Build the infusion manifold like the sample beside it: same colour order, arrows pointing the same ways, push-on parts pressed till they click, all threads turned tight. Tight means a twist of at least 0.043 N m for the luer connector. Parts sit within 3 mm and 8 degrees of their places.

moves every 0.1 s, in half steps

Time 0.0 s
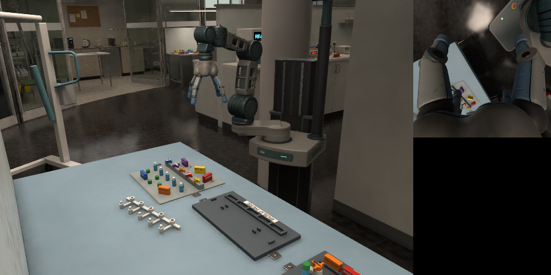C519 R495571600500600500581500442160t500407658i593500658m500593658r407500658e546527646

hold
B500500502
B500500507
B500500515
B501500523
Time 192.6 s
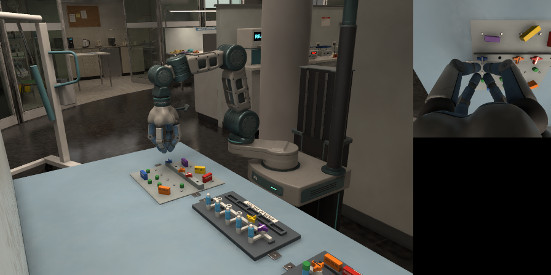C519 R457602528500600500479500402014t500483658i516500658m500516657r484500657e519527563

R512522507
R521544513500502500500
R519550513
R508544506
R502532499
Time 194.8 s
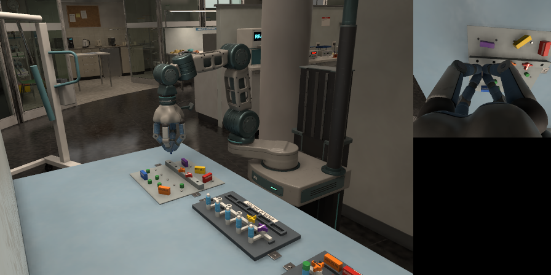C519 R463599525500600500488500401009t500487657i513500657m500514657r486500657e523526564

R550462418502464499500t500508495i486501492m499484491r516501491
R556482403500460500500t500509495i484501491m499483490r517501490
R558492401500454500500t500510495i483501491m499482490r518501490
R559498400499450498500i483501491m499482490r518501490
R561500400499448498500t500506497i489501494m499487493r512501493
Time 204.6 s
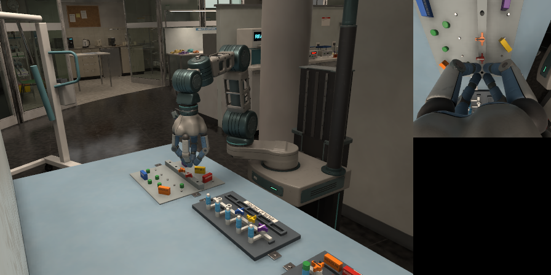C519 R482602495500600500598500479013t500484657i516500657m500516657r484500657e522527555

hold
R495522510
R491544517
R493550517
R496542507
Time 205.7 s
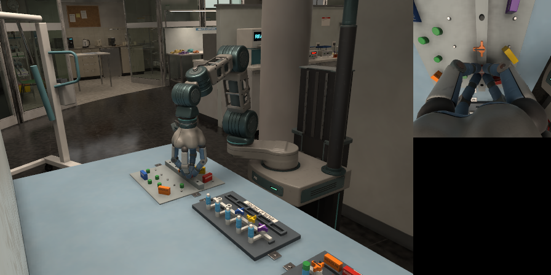C519 R481613498500600500598500479010t500485657i514500658m500514658r485500658e521527554

Rt500513493i483500489m500482489r520500489
Ri484500490m500483490r519500490
Rr518500490
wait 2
R502494499
R502484499
R500470500
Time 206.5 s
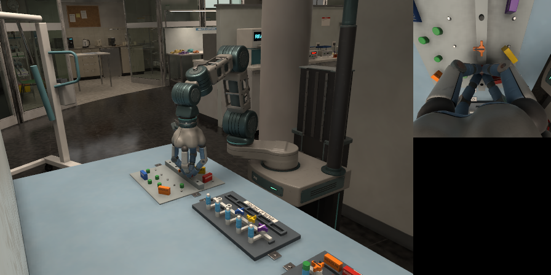C519 R481612498500600500598500479008t500486657i513500657m500513657r486500657e521527555

R501456498
R509442487
R516432470
R532444442
R545462415
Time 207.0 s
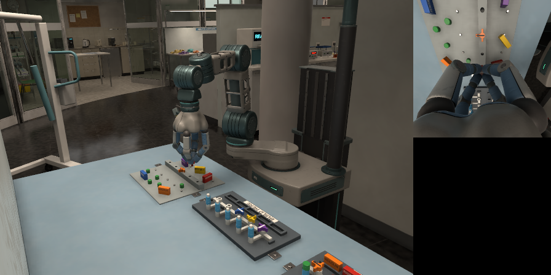C519 R484598492500600499598500479008t500486657i513500656m500513657r486500657e522526553

R556482401
R557494399
R557500399
R557502399500498500500
R555504400
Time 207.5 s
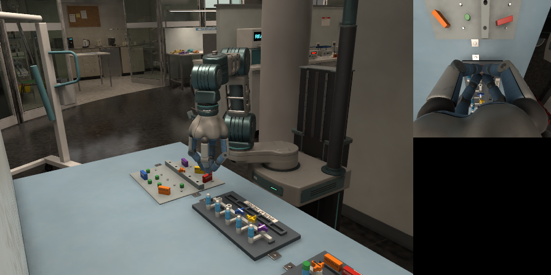C519 R499596466500600500598500479008t500486657i513500656m500513657r486500657e522528534

R554506402
R547514415
R540522431
R524526457
R512526478i485499491m499484491r518499489
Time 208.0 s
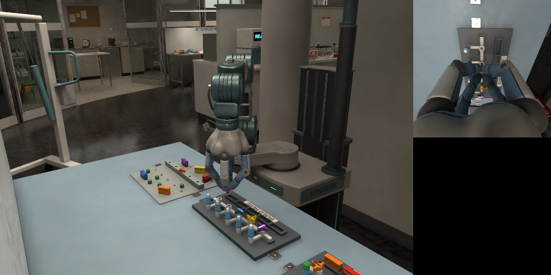C519 R510600446500600500598500480008t500486657i513500656m500513657r486500657e523531516

R504520493
R502512499t500511495i485499491m499484491r518499490
R501506502i485499491m499484491r518499490
Ri485499491m499484491r518499490
Ri485499491m499484491r518499490
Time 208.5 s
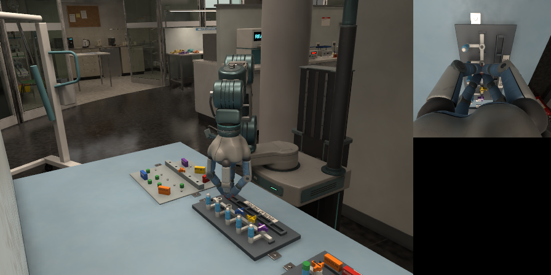C519 R511603445500600500598500480008t500486657i513500656m500513657r486500657e523532516

Ri485499491m499484491r518499490
Ri485499491m499484491r518499489
Ri485498491m498484491r518499489
Ri485498492m498484491r518498490
R500508500i485498491m498484491r518498490
R500524500t500511494i485498491m498484491r518498490
R500532500i485498491m498484491r518498490e493512498
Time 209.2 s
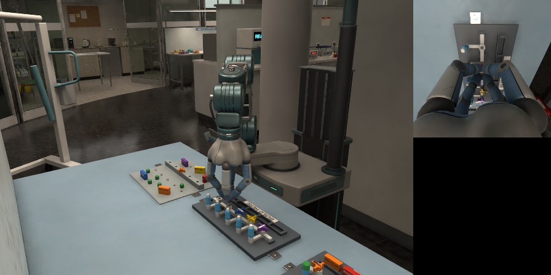C519 R511606445500600500598500480008t500486657i513500656m500513657r486500657e523532515

R500526500i485498491m498484491r518498489e493512498
R500514500i485498491m498484491r518498489e498504499
Ri485498491m498484491r518498489
Ri485498491m498484491r518498489
Ri485498491m498484491r518498490
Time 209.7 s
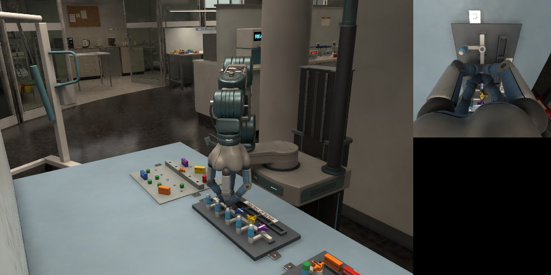C519 R511609445500600500598500480008t500486657i513500656m500513657r486500657e523533515

R500500500i485498492m498484491r518498490
Rt499514492i480498488m498479487r523498486
R500502500t499524484i467498475m498466474r536498472
R500504500t499531477i458499463m499457462r544499460
R500508500i458499463m499458462r544499460
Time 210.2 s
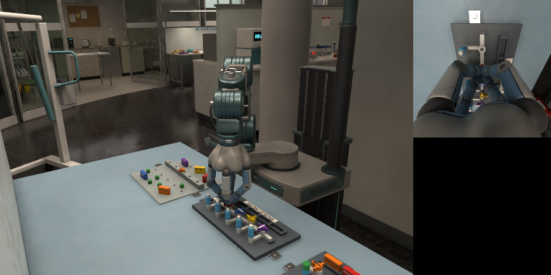C519 R511609445500600500598500480000t500490655i508500654m500509655r490500655e523533515

R500512500r540500464
R500518500m500461464r540500463
R500526500
R500534500
R499540498
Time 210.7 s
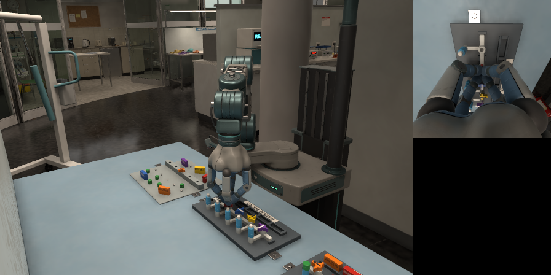C519 R511610445499600498598501480000t500490655i508500654m500509655r490500655e523533515

R499542498
hold
R499532498
R499522498
R499512498
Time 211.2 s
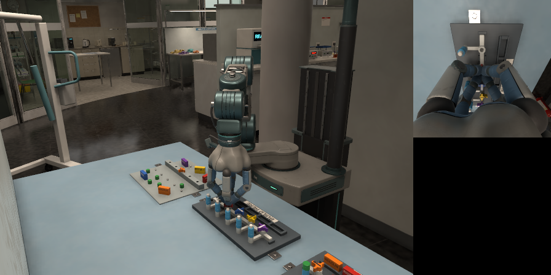C519 R511610445499600499598501480000t500490655i508500654m500509655r490500655e523533516

R499504498
R499502498
hold
hold
R499500498
R499496498
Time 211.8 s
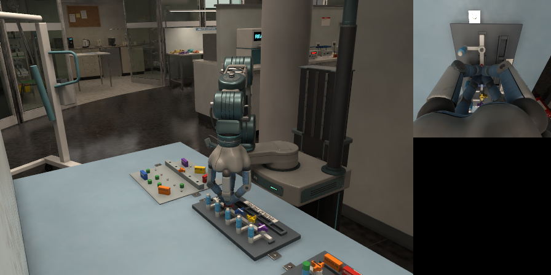C519 R511610445500600500598500480000t500490655i508500654m500509655r490500655e523533515

hold
hold
Rt500527480i463500466r540500464
Rt500519487i472500478m500471477r530500476
Rt500502497i494500495m500493494r508500494
Rt500490502i512500503m500511502r490500502
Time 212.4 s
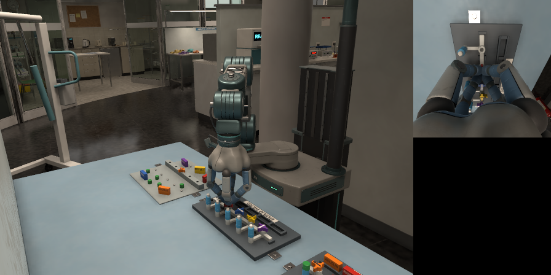C519 R511610445500600500598500480003t500488654i510500654m500510655r490500655e523533515

Rt500488503i513500503m500513503r487500503
hold
hold
hold
hold
R500492500
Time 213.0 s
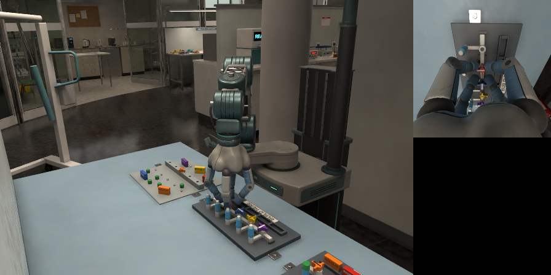C519 R511609445500600500598500480026t500477657i522500657m500522658r478500658e523533515

R500482500
R499468502
R496460507t500505500i496500500m500495500r506500500
R482458531
R468464558t500505500i495500500m500495500
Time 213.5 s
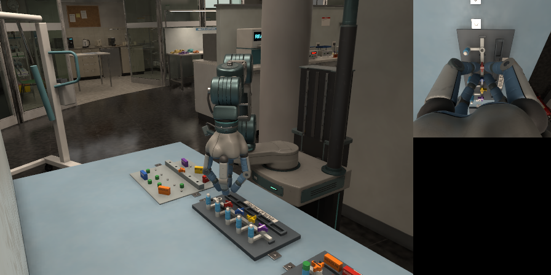C519 R508600449500600500598500480018t500482657i519500657m500518658r482500658e523532518

R452476584t500503498i495500498m500494497r506500497
R444488597t500509495i486500493m500485492r515500492
R441498602t500500501i500500501m500500501r499500500
R442500604t500498502r496500502
R441500602m500505503r495500503
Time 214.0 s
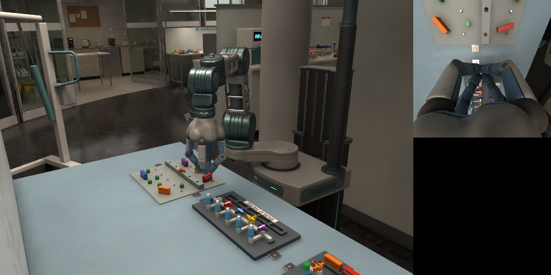C519 R494598474500600499598500480012t500484657i515500657m500515657r485500656e521527539

R439500602i502500501
R439500602m500501500
R443500601
R448504591
R456508576
